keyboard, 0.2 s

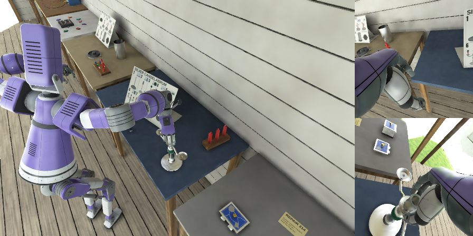R -41 828 696, 1 100 1, 15 0 -99, 43, tips 15 18 124, 24 76 125, 6 76 125, -10 41 65. L -730 783 1195, 32 94 -11, -35 1 -94, 37, tips 15 -11 124, 15 -82 125, 6 -44 74, -10 -40 66. Base. Camera 1035, -1 70 72, 100 1 0

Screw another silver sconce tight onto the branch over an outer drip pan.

R> r5 thumb 0 -1 0 index 0 1 0 middle 0 2 0
